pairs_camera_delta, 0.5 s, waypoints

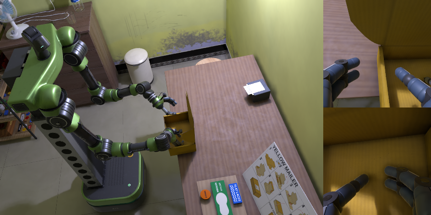R 114 196 1842, 56 28 78, 23 85 -47, 25, tips 0 -22 146, 12 21 147, -12 19 145. L 78 6 1884, 86 33 40, -1 78 -63, 59, tips 0 39 145, 12 -37 146, -12 -37 146. Base. Camera 2339, -16 -62 -77

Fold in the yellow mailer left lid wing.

R: position x=+2 y=+9 z=+10 rotation rx=+0.3 ry=-0.4 rz=+0.3 grip=+18 thumb thumb_x=+0 thumb_y=+0 thumb_z=+0 index index_x=+0 index_y=+0 index_z=+0 middle middle_x=+0 middle_y=+34 middle_z=+4 | L: position x=+37 y=-60 z=-3 rotation rx=-0.6 ry=+26.3 rz=-2.2 grip=+6 thumb thumb_x=+0 thumb_y=+2 thumb_z=+0 index index_x=+0 index_y=-3 index_z=+0 middle middle_x=+0 middle_y=-3 middle_z=+0 | base forward=+0 left=+0 turn_left=+0.0
